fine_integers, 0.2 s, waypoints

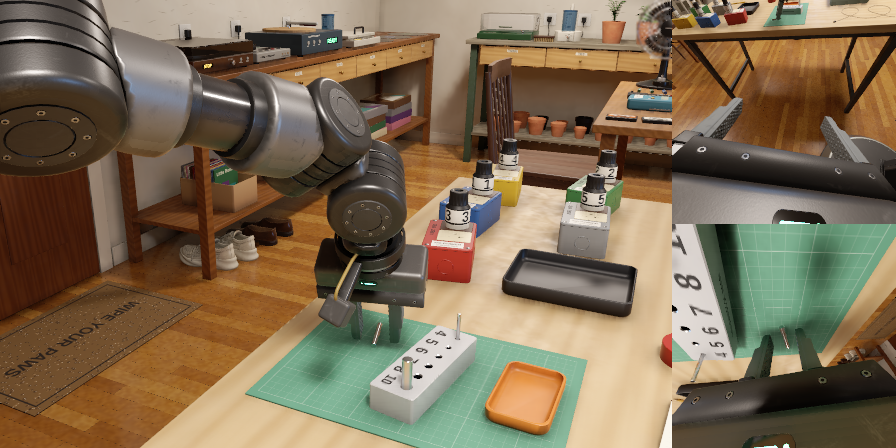R 681 -561 20, 39 16 -91, -38 93 0, 32. L 418 91 132, 33 -80 -50, -93 -19 -31, 110. Camera 107 -892 385, 78 53 -34, 56 -83 0
68105,-56060,2026,-5254,26606,1144,3216,41829,9068,13153,17292,-16928,12866,11000

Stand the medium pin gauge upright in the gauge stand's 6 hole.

68117,-56067,1602,-5252,26596,1142,3216,41803,9093,13162,17289,-16925,12872,11000
